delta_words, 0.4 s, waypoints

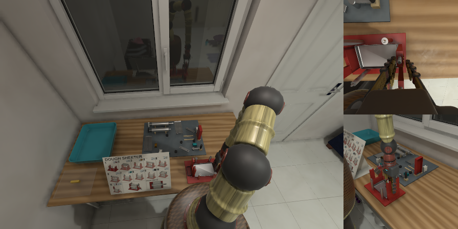R 335 1000 398, -1 100 0, 100 0 9, 31. Base. Camera 1089, 0 74 67, 100 0 0

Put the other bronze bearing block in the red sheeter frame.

R left 15 up 94 away 7 open 2 B500500500
